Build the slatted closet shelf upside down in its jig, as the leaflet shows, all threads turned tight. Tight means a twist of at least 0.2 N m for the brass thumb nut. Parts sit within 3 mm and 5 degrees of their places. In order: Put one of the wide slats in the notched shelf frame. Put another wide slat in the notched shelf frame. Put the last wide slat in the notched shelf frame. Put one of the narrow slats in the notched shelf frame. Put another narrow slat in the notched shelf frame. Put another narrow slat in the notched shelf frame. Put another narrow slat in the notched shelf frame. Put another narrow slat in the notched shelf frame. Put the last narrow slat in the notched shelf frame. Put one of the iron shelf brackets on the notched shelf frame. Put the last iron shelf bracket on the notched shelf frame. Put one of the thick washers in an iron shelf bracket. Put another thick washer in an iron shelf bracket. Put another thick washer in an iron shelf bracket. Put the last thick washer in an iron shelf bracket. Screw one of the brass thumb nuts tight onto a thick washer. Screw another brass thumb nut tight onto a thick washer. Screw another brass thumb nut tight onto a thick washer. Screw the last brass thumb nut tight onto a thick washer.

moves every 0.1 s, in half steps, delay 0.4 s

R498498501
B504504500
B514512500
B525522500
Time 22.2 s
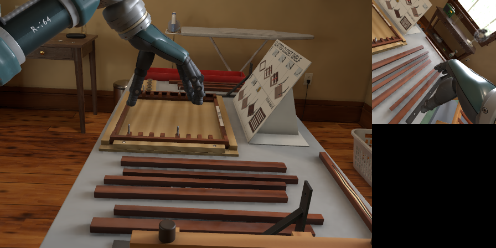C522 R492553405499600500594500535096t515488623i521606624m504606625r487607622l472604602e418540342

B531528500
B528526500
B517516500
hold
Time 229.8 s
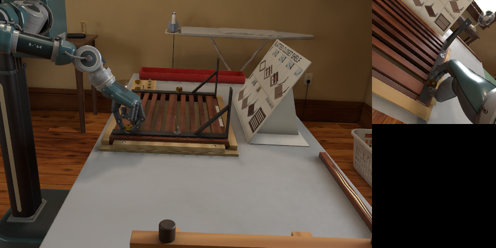C522 R462603489499600501600501492017t515532623i524564625m506563625r490541559l479540553e362532464

R498500504498606500500t503517495i498490497m500491497r499501499
R498498502500608500500
R498498502500608502500t505520494i497489497m499489496r500501499e598546517
R498500502500604502500t506523492i497488496m499488495
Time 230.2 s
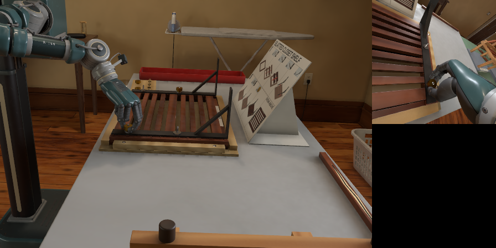C522 R462603489500600501575501434017t514532624i524564625m506563625r490542557l478541551e372538464

R498498502498586502500t507526490i497487495m499487494
R496498502500564502500t506520493i498490497m499490496
R496498502500536502500t503507498i500497499m500497499
Rt501499500i500501500m500501500
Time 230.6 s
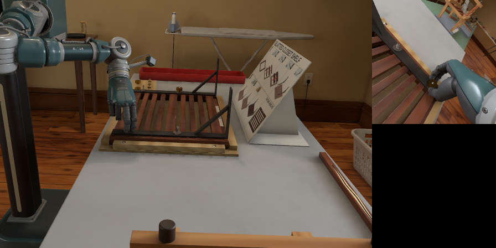C522 R463603489500600501513501401017t512532624i523563625m506563625r490543556l478542551e391548467

Rt501498500i500502500m500501500
Rt501498500i500502500m500502500
Rt501498500i500502500m500502500
Rt500497500i500503500m500503500
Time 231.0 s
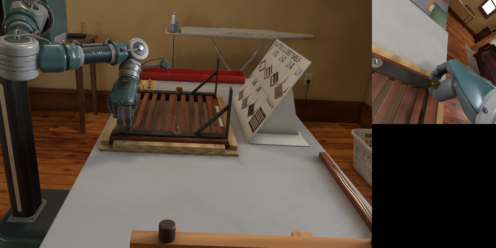C522 R463603489499600501483500401019t512531624i524564625m506564626r490543556l478542551e398551469

Rt500497500i500502500r500499501l500499501
R498500502500498498500t501498500i500500501r500499502l500500503
R498498502500484498500t502499500i500499500r500498506l500499504
R498498502500466500500r500499504l501497504
R498498502500436500500r500497504l501498504
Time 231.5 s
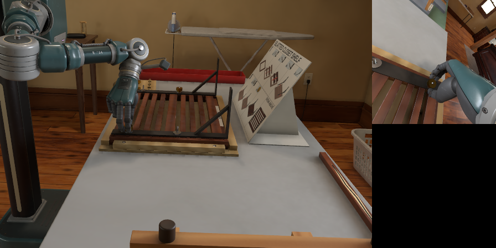C522 R462603490499600501483500401025t513527624i524568625m506567626r490543556l478542551e398551469

R498500500500410500500i500501500r500498503l501499504
R496498500500396498500r500499503l501500502
R496496500500392498500l500500502
R496496502500390498500r500501501l500500501
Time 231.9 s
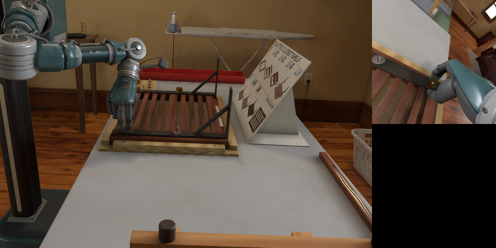C522 R463603490499600501498501400027t514526624i524567625m506568626r490541561l478539556e393549468

R498498502500392500500r500501501
R498498502500398498500r500501501e424458501
R498498500502404498500r500501501
R498496500502414498500
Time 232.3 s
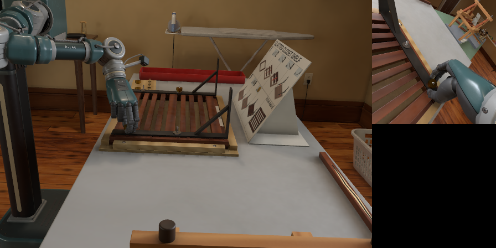C522 R462603489499600500564501423027t514526624i524568625m506568626r490539564l479539559e374540464

R500498498502422498500
R500498500502428498500
R500496500500446498500
R500496502500470498500
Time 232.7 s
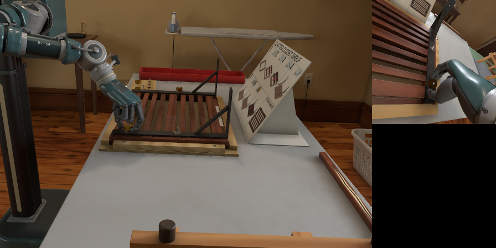C522 R462603490499600500598501482027t514526624i524568625m506568626r490540566l478539559e363533464

hold
hold
hold
Rt501504501i500495500m500494500
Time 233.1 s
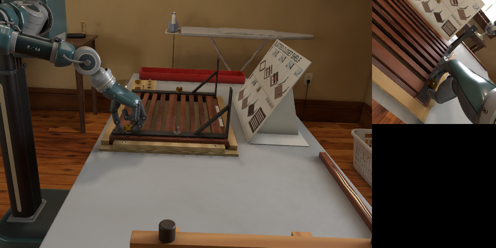C522 R462603489500600500597500524027t514526624i524568625m506568626r490540566l478539559e362532464

R498500502498502500500
R498500502498506500500t500504500i500495500m500494500
R496500502500516500500t500505500i500499500m500500499
R496500502500536502500t501507498i499497499m500496498
R496500502500556502500t502517495i499492498m499490496r500500498l500500498
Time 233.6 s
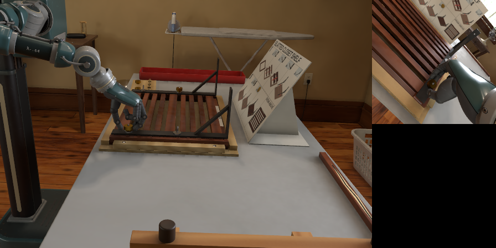C522 R462603489500600501596500526025t515527624i524567625m506567626r490540566l478539559e362532464

R498500504500568500500t503519493i498489496m499487495r500500497l501500497
R498500502500580498500t504520493i498488496r500500497
R498500500500588500500t507523491i497487495m500486494r500500497l501501497
R498498502500592500500t509525490i497487495m500485493r500500497
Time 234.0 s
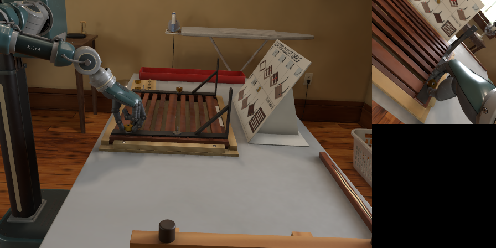C522 R462603489499600501599501515020t514531625i524565626m506565626r490540566l478539559e362532464

R498498502498590500500t511525490i497487495m499484493r500500497l500500498
R498498502498574500500r500500497l500500498
R496498502500554500500t512525490l500501498
R496498500500528500500t513526490r500501497l500501498
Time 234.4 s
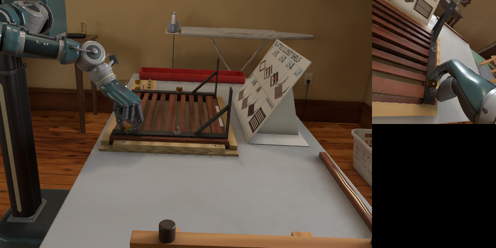C522 R462603489499600501590501456016t510533623i524562625m507564625r490540562l479540556e368536464

hold
hold
R496498502500530502500t515526490i497487496r499501499l500501499
R496498502500556502500e553524507
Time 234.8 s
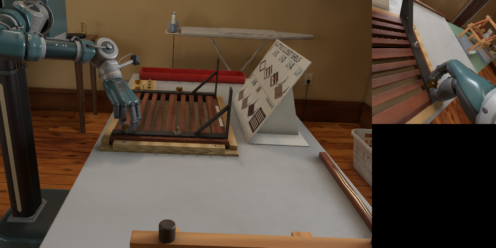C522 R462603490500600501562501421016t509533623i524562625m506564625r490540558l479540553e377541464

R500498504500560500500t514526489i497485495m500487494r500501499
R500498504500544500500i497483494m500490495r500502499
R500498504500526500500
hold
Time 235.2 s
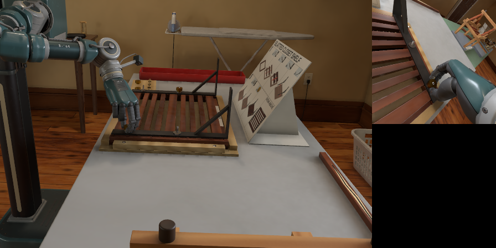C522 R462603489499600500551501414014t511533624i524564625m506561624r490542557l478541551e382544465

Rt516525489
hold
Rt518525489i495483493
hold
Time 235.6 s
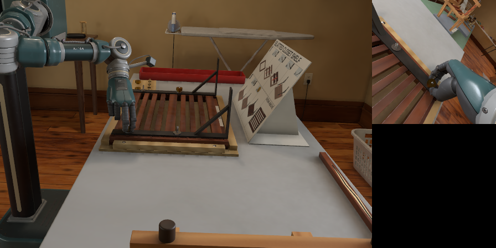C522 R462603489500600500526500404014t510534623i525564625m506560624r490543556l478542551e388547466

hold
R500498504500530500500
R500498504500556500500
R505498506502558500500t517526489m500494498
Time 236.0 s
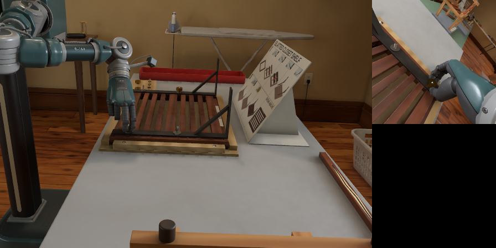C522 R462603489500600500526500403014t510533623i524564625m506560624r490543556l478542551e388547466

R506498503502544500500i498480493m500502502
R506498501500526500500
Re512494503
hold
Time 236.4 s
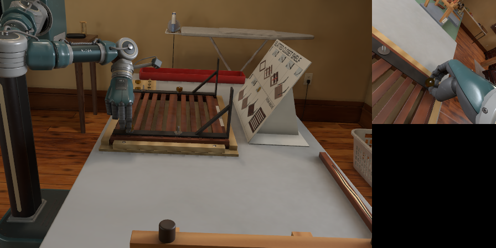C522 R461603490499600500499500400010t513534623i523565625m506552621r490543556l478542551e394550468

hold
hold
Rt510519493i497483495
Rt504507498i499494498
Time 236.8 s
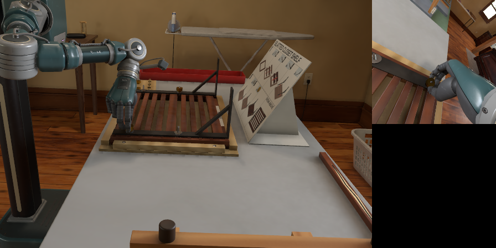C522 R462603490499600500488499401011t515534623i524566626m505554622r490543556l478542551e397551469

Rt500499500i500501500
Rm500502500
R502498502502500498500t501499500i500502500m500503500
Rt502499500i500503500m500504501
Rt502495500i500505500m500509502r500499501l500499501
R502500500t501494500i500503500m501513503r500499502l500500503
Ri500500499m501513503r500498506l500499503
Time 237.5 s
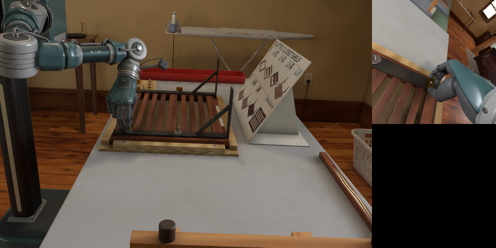C522 R462603490499600500488500401015t514531624i524567626m505555622r490543556l478542551e397550469

Ri500497500r500499504l501497504
R496496502t500499501i500499500m500502501r500497504l501498505
R496480504m500499500r500498504l500500503
R499464508500496500500l500501503e500484498
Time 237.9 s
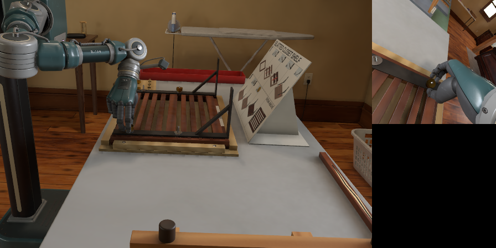C522 R463603490500600500488500401028t515526624i524571626m506566624r490542557l478541553e397550469

R510454523500480500500e506478499
R524458544500458500500r500501501
R533468575500436500500r500501501l501499501
R536476597498422500500r500501501
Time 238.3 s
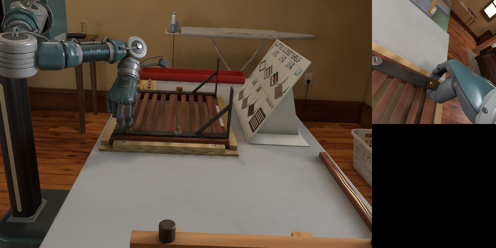C522 R462600490500600500489500401030t515525625i524570625m506570626r490539564l478540558e397549469

R529484614498414500500
R524490620500412502500
R516494627502412502500
R511496634502414500500e534502517
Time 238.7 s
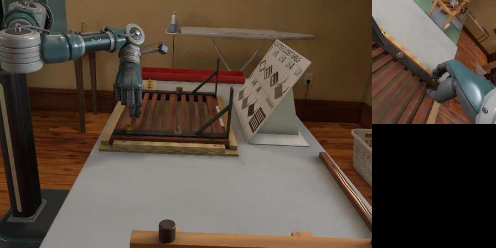C522 R468593503499600500527500404030t515525625i524570625m506569625r490540565l479539560e402547470

R503498638502414500500
R500500643502416500500
R494502643502418500500
R490502644502420500500e552510535
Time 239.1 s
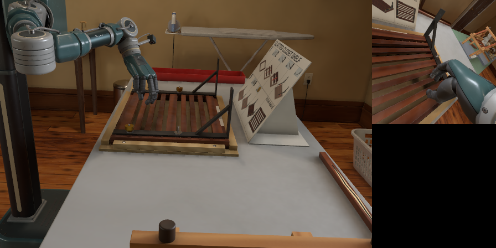C522 R472592527498600499577501437030t515525625i524570625m506569625r490540566l479539560e409548473

R484502644502422500500e556508543
R482504642502426500500e559510549
R478508641502430500500e560514555
R476508641502432500500
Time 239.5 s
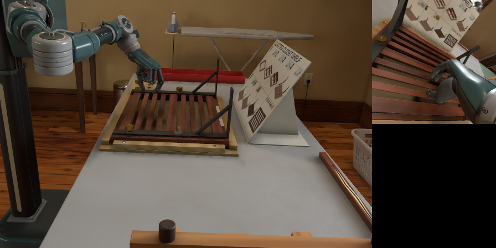C522 R471592556499600499599501489030t515525625i524570625m506569625r490540566l479539560e419550480

R472508641502434500500
R470510642502436502500
R467512640502438502500e556514585
R465514638502438500500e553506593
